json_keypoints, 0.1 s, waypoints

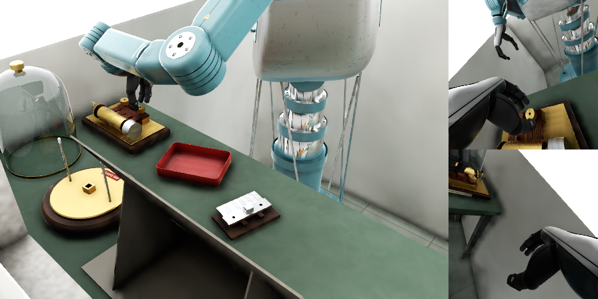R 323 -89 95, 0 0 -100, 100 0 0, 55, tips 15 12 124, 21 82 126, 4 82 125. L 410 229 84, 0 0 -100, 7 100 0, 32, tips 15 -24 124, 24 -70 125, 7 -70 126. Base. Camera -24 1139 617, 19 -80 -57, -98 -22 -1
{"right": {"points": [322.7, -88.8, 214.7, 285.3, -88.9, 94.7, 360.1, -88.9, 94.6], "thumb": [15.2, 12.1, 124.2], "index": [21.1, 81.8, 125.6], "middle": [4.2, 82.0, 125.4]}, "left": {"points": [409.7, 228.3, 204.1, 412.1, 254.5, 84.2, 408.4, 203.2, 83.9], "thumb": [15.4, -23.7, 124.5], "index": [24.1, -70.1, 125.3], "middle": [6.6, -70.4, 125.8]}, "base": [0.0, 0.0, 0.000]}

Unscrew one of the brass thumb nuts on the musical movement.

{"right": {"points": [322.8, -88.7, 214.7, 285.6, -88.7, 94.8, 359.9, -88.7, 94.7], "thumb": [15.3, 11.4, 124.4], "index": [21.1, 82.6, 125.7], "middle": [4.2, 82.2, 125.4]}, "left": {"points": [410.8, 228.2, 203.9, 423.8, 249.9, 83.8, 397.7, 205.8, 84.0], "thumb": [15.5, -23.5, 124.5], "index": [24.1, -69.3, 125.2], "middle": [6.6, -70.6, 125.9]}, "base": [0.4, 0.2, -0.001]}
